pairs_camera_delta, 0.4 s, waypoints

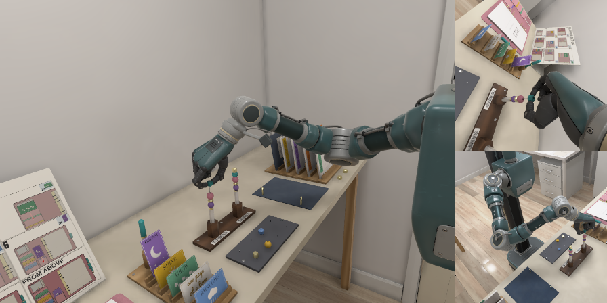R -52 92 766, -13 82 55, -78 26 -57, 5, tips 17 32 106, 18 60 108, 7 44 67, -10 41 60, -22 41 55. Base. Camera 480, -8 -94 -32

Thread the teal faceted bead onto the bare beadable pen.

position x=-2 y=+4 z=+1 grip=-4 thumb thumb_x=+1 thumb_y=+1 thumb_z=-1 index index_x=+0 index_y=-3 index_z=-1 middle middle_x=+0 middle_y=+0 middle_z=+0 little little_x=+1 little_y=-1 little_z=-2 | base forward=+0 left=+0 turn_left=+0.0
